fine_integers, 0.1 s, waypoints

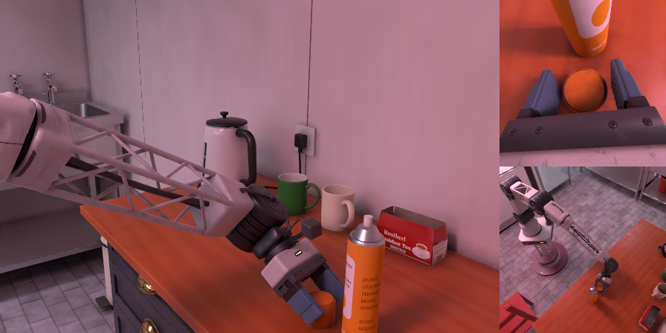R 771 690 35, 70 -42 -58, -51 -86 0, 65. Camera 755 11 467, -15 95 -28, 99 16 0
77075,69015,3532,24988,-6888,12887,6500

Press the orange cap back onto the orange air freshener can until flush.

77209,68838,3272,24995,-6919,12900,6500
